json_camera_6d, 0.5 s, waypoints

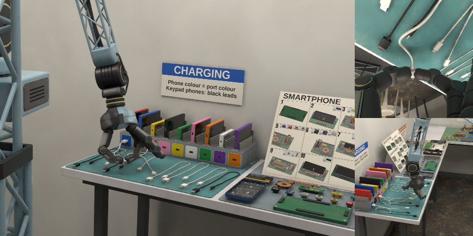R -165 139 1564, 16 99 -1, 95 -15 27, 3, tips 0 -16 158, 30 116 164, 0 10 158, -30 113 166. Camera 495, 5 -98 -20
{"arm": {"position": [-0.165, 0.139, 1.564], "rotation": [-0.266, 0.057, 0.962, 0.950, -0.153, 0.272], "gripper": 0.003, "thumb": [0.000, -0.016, 0.158], "index": [0.030, 0.116, 0.164], "middle": [0.000, 0.010, 0.158], "ring": [-0.030, 0.113, 0.166]}}

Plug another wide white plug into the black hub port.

{"arm": {"position": [-0.178, 0.146, 1.547], "rotation": [0.371, 0.134, 0.919, 0.927, 0.004, -0.375], "gripper": 0.000, "thumb": [0.000, -0.010, 0.154], "index": [0.030, 0.116, 0.164], "middle": [0.000, 0.002, 0.154], "ring": [-0.030, 0.113, 0.166]}}
